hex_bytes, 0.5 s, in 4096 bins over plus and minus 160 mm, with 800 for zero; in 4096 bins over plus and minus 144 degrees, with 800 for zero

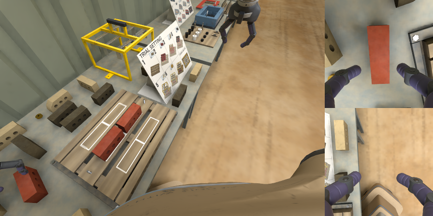R 287 284 543, 19 96 19, 85 -6 -53, 53, tips 0 -35 146, 0 35 147. L -487 497 80, 0 100 0, 69 0 73, 53, tips 0 35 146, 0 -35 146. Base. Camera 610, 0 80 60, 100 0 0

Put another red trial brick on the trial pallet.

80080080080080080095C80080080080080080082E8229A78007FF7EA94B800800800800800800800800800
